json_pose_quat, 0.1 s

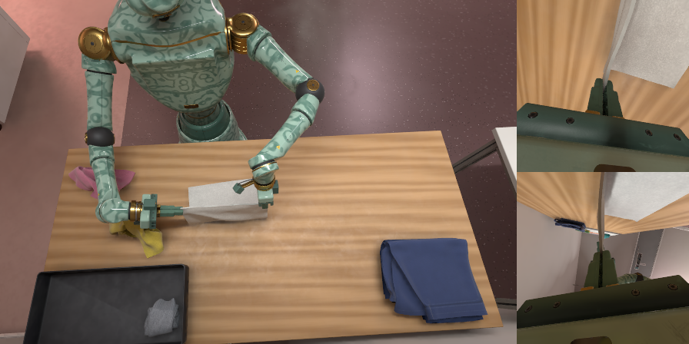R 620 -35 141, 2 95 -32, -92 -11 -38, 2. L 624 257 132, 30 0 -95, -95 1 -30, 4. Base. Camera 882 211 1108, -36 3 -93, 10 99 0
{"right": {"position": [0.620, -0.035, 0.141], "rotation": [0.491, -0.675, 0.453, 0.313], "gripper": 0.002}, "left": {"position": [0.624, 0.257, 0.132], "rotation": [0.109, -0.697, 0.701, -0.108], "gripper": 0.004}, "base": [0.000, 0.000, 0.000]}

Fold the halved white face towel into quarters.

{"right": {"position": [0.607, -0.036, 0.139], "rotation": [0.497, -0.712, 0.409, 0.280], "gripper": 0.001}, "left": {"position": [0.608, 0.255, 0.130], "rotation": [0.138, -0.695, 0.693, -0.136], "gripper": 0.006}}
